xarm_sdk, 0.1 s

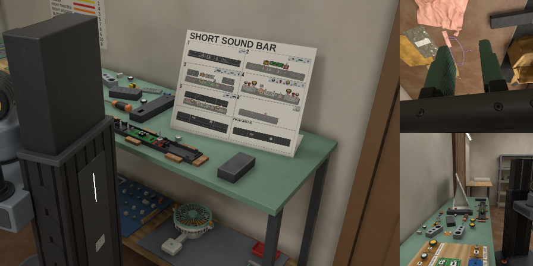R 487 212 132, 0 0 -100, -98 19 0, 31. Base. Camera -747 776 695, 26 -85 -46, -95 -31 4
arm.set_servo_cartesian([487.0, 211.6, 132.1, 179.8, -0.2, -101.0])
arm.set_gripper_position(276)
base.move(0.0, 0.0, 0.0)

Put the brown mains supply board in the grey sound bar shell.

arm.set_servo_cartesian([487.1, 211.6, 132.1, 179.9, -0.2, -101.0])
base.move(2.5, 0.0, -0.7)
